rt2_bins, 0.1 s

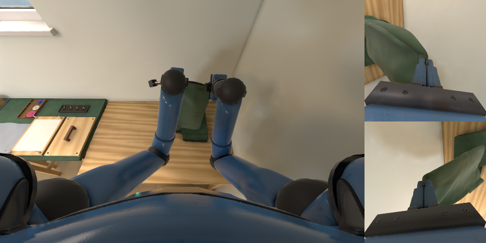R 554 -128 1349, 79 6 -61, -62 3 -79, 6. L 581 22 1358, 79 -2 -62, 61 -10 78, 6. Base. Head 0 57. Camera 100 0 1755, 54 0 -84, 0 -100 0

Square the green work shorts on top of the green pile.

0 127 126 129 130 127 128 246 127 126 130 129 127 128 245 128 128 128 128 128
